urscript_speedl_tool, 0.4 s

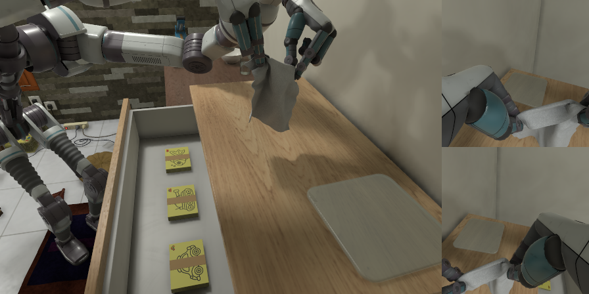R 72 184 524, 37 93 6, 9 3 -100, 0, tips 21 47 154, 25 64 155, 9 56 79. L 173 234 580, -30 86 -42, -79 2 61, 0, tips 21 -48 154, 25 -65 155, 9 -56 79. Camera 1377, 1 62 79, 100 -1 0

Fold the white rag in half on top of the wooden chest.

speedl(in_tool([-0.025, 0.001, 0.041, 0.07, -0.04, -0.22]), a=5) # right
rq_move(254) # right
set_thumb([0.000, 0.000, 0.000]) # right
set_index([0.000, 0.000, 0.000]) # right
set_middle([0.000, 0.000, 0.000]) # right
speedl(in_tool([0.009, -0.037, -0.006, -0.33, -0.39, 0.68]), a=5) # left
rq_move(254) # left
set_thumb([0.000, 0.000, 0.000]) # left
set_index([0.000, 0.000, 0.000]) # left
set_middle([0.000, 0.000, 0.000]) # left
